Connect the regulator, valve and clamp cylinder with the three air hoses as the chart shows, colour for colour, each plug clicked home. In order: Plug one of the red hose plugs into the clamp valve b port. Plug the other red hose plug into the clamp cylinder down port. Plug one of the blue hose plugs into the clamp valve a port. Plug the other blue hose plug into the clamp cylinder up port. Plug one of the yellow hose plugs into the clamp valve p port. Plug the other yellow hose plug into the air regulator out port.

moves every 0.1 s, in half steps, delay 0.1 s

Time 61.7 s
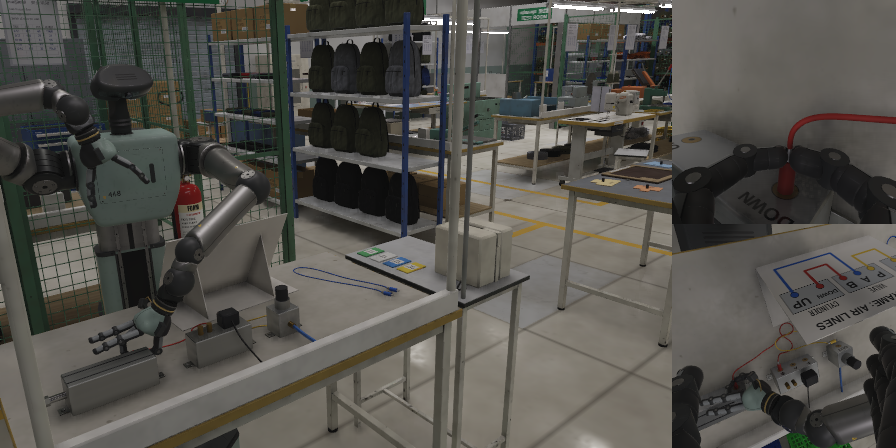C517 R348584618530594517582466546126t500425645i523574647m500574647r477574647e255525580 L365679558444580480563557553001t500513631i523396628m500495632r477397628e439587633

hold
hold
hold
hold
L498498504
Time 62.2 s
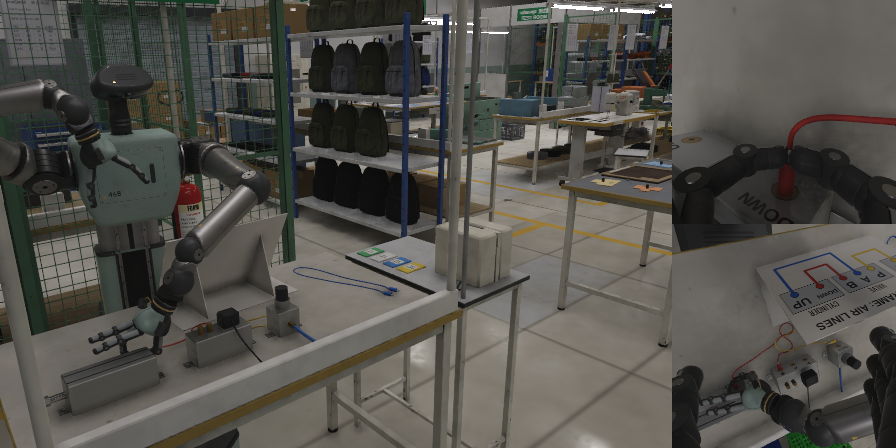C517 R348584618530594517582466546126t500425645i523574647m500574647r477574647e254525580 L365679558444581480563557552000t500513630i523396628m500495632r477397628e439587633

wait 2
Lt500496498m500506496
Lt500500501m500501500
Lt500501500m500499500
L501500504
Lt500502500m500498500
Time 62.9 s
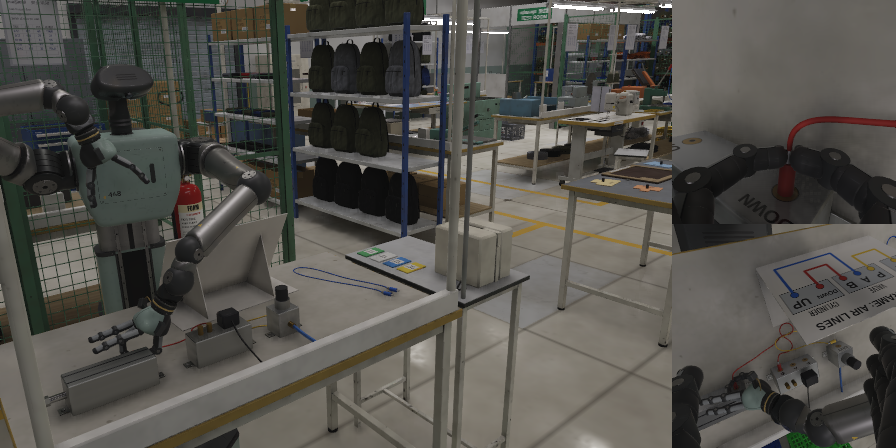C517 R348584619530594517582466546126t500425645i523574647m500574647r477574647e254525580 L364678559444580480563557552001t500514631i523396628m500495632r477397628e439587633

L504500505t500502500m500498500
L511486507t500505500m500494500
L519468510t500507499i500501501m500489499
L522446520t500509498m500487498r500500501
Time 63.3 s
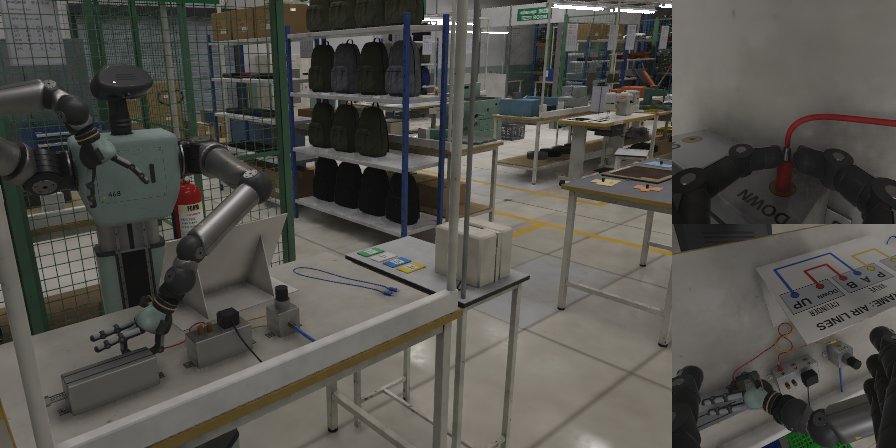C517 R348584618530594517582466546126t500425645i523574647m500574647r477574647e254525580 L366677559444580480563557552008t500517631i523396628m500491632r477397628e440586634

L525434533t500508499m500489499
L548442548500496497500i500501501
L575462565502494493500t500502500m500497500e561460561
L593476573501494492500t500499500e566464572
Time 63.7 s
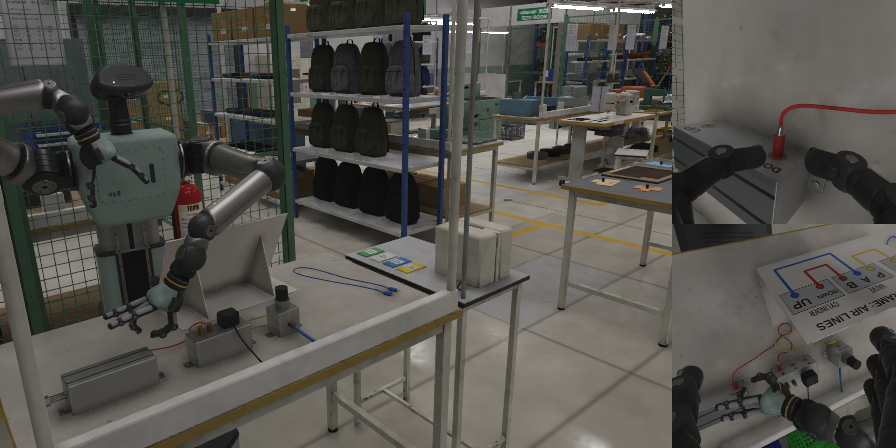C517 R348584618530594517582465546126t500425645i523574647m500574647r477574647e254525580 L375665567446582479563556554027t500524629i523397628m500479631r477397629e450579641

L600486578501492492500e564474585
L601488577501492492500e556476589
L602490578502492490500t500499500e550476591
L598490577502494490500
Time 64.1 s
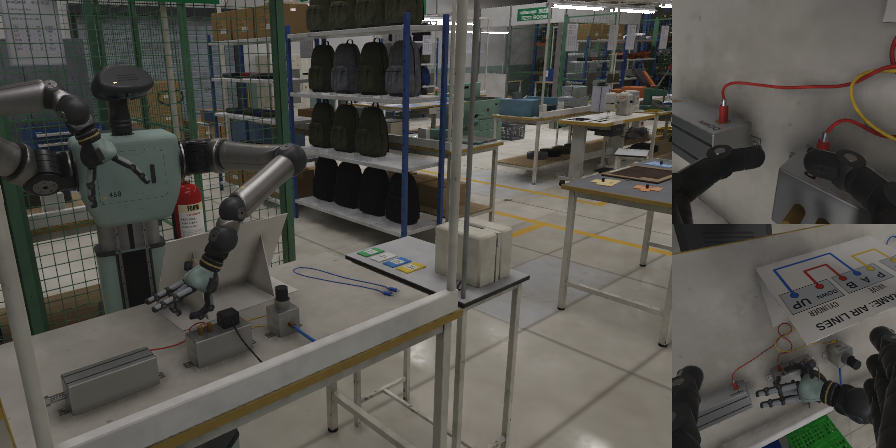C517 R349584619530594517582466546126t500425645i523574647m500574647r477574647e254525580 L397662584453585475563552558027t500523629i523397629m500479631r477397629e464572660

L601490577502494490500
L601492577502492490500
L601488574501492492500e520484595
L600490575501492492500
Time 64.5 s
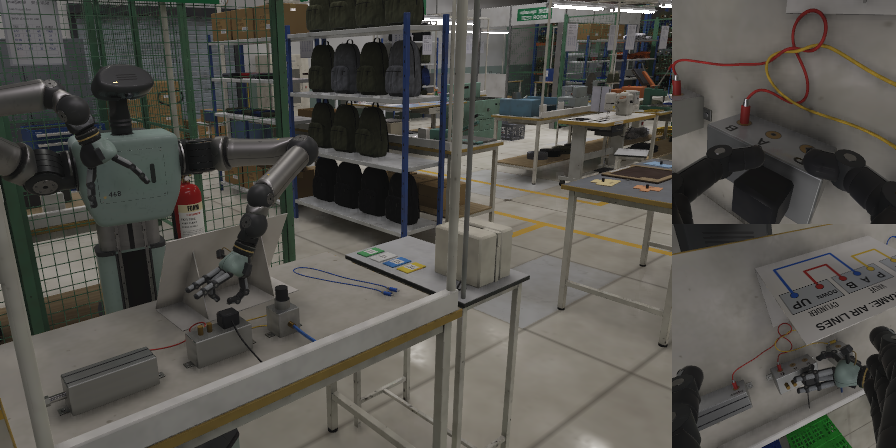C517 R349584619530594517582466546126t500425645i523574647m500574647r477574647e254525580 L419660601461588474563547562026t500523629i523397629m500479631r477397629e472569683

L600490575502492490500
L600490575502492490500
L600490575501492492500
L603490576499492490500
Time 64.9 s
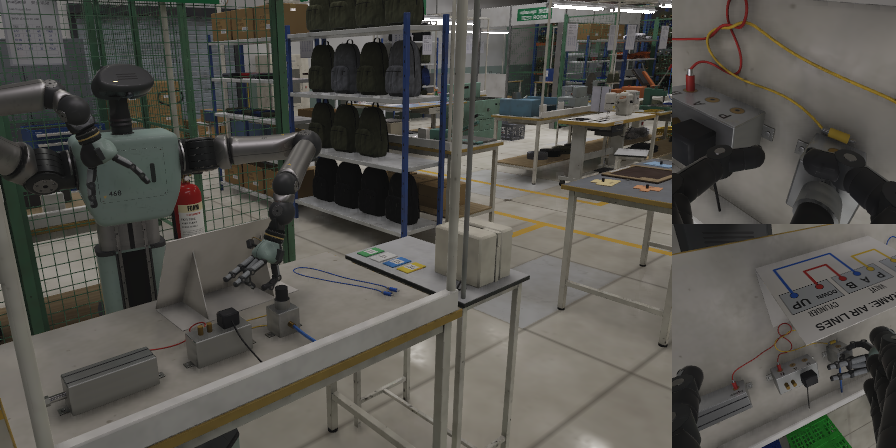C517 R349584619530594517582466546126t500425645i523574647m500574647r477574647e254525580 L442658617468591472562542566026t500523629i523397629m500479631r477397629e474568705

L601490574501492489500
L603490576502492490500
L600492575502492490500
L601494574502492490500
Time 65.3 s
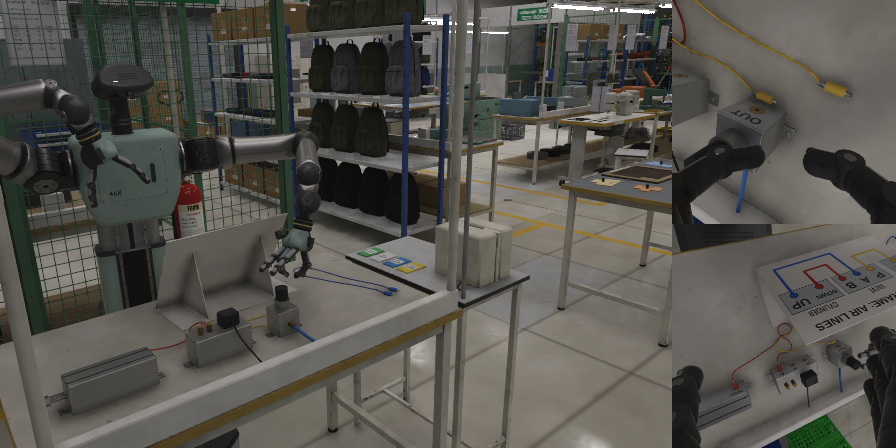C517 R349583619530594517582466546126t500425645i523574647m500574647r477574647e254525580 L465656634476592470561538569026t500523629i523397629m500479631r477397629e472571725

L601494574502492490500
L603494576504492489500
L599496574504492489500
L599498574504492489500
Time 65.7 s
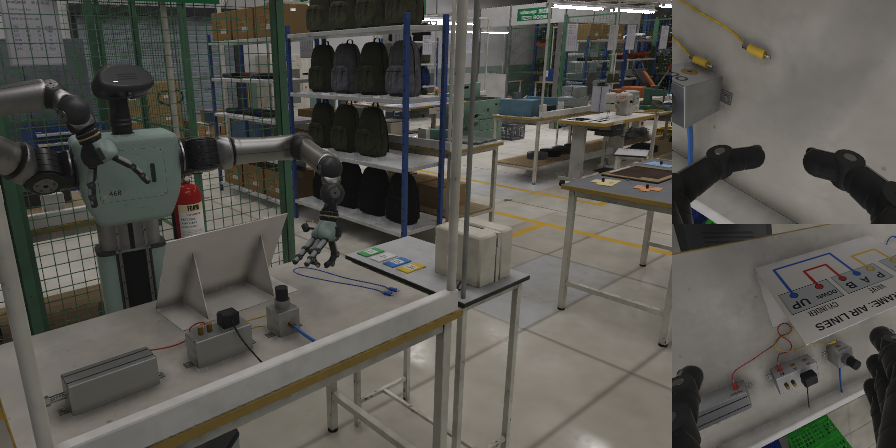C517 R349583619530594517582466546126t500425645i523574647m500574647r477574647e254525580 L488656650485594470559533573026t500523629i523397629m500479631r477397629e468574736

L600498575505492491500
L599498574505492491500
L597498572505492491500
L592498569505492491500
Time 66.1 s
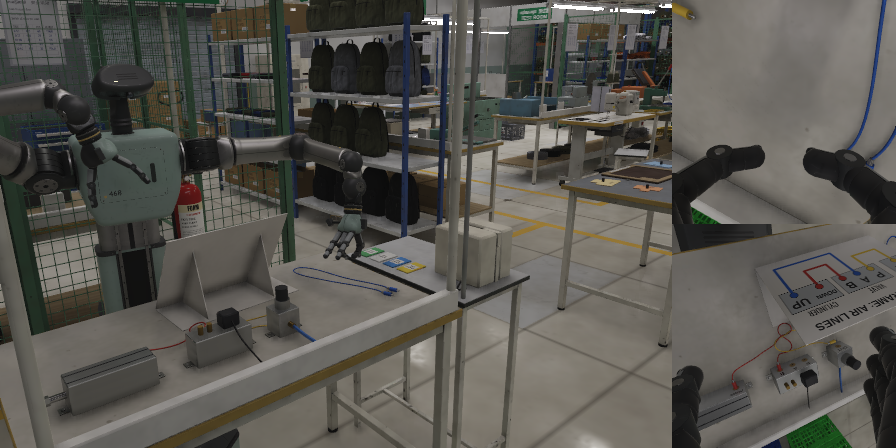C517 R349583619530594517582466546126t500425645i523574647m500574647r477574647e254525580 L511656667492596472557527578026t500523629i523397629m500479631r477397629e466575740

L581496560505492491500
L561496545504494492500
L539498528502496493500
L516498513
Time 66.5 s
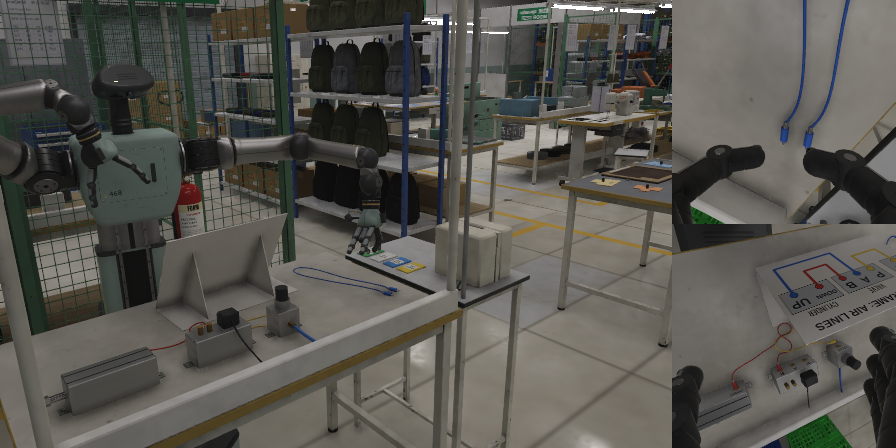C517 R349583619530594517582466546126t500425645i523574647m500574647r477574647e254525580 L527656678498597474554523581026t500523629i523397629m500479631r477397629e467574737

L504496505
L498496501502500499500
hold
L499500498
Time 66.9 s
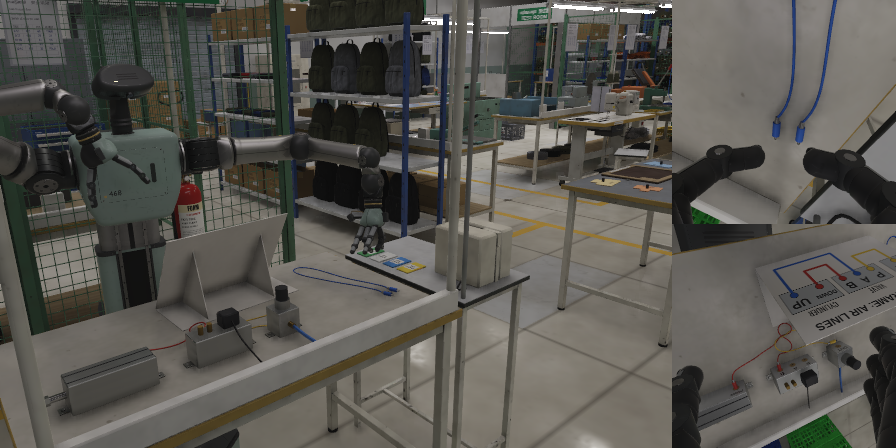C517 R349583619530594517582466546126t500425645i523574647m500574647r477574647e254525580 L528656679500597475554521581026t500523629i523397629m500479631r477397629e467574737

L506516495
L517534489
L527554480502502499500
L533568475
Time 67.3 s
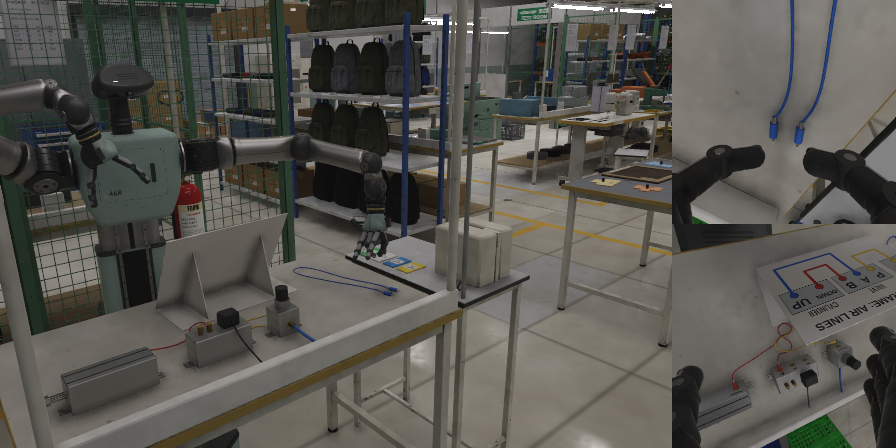C517 R349583619530594517582466546126t500425645i523574647m500574647r477574647e254525580 L531661678500597475554521581026t500523629i523397629m500479631r477397629e469574733

L533572475
L529568478499502498500
L518556487
L509544495
